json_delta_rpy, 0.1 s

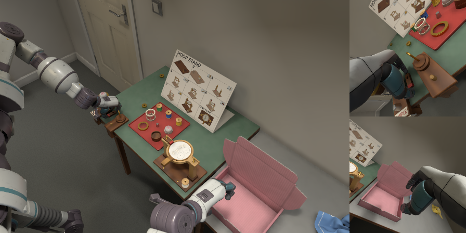R 666 -325 324, 34 3 -94, 88 34 33, 56, tips 21 20 153, 30 96 155, 6 96 154. L 441 489 21, -6 25 -97, -95 -30 -1, 37, tips 21 -18 153, 21 -97 154, 8 -55 93. Base. Camera 430 -628 1164, 22 62 -75, 93 -36 -3

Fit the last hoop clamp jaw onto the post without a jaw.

{"left": {"grip": 0.27, "thumb": {"thumb_x": -0.2, "thumb_y": -1.1, "thumb_z": -0.1}, "index": {"index_x": 0.0, "index_y": 1.0, "index_z": 0.0}}}
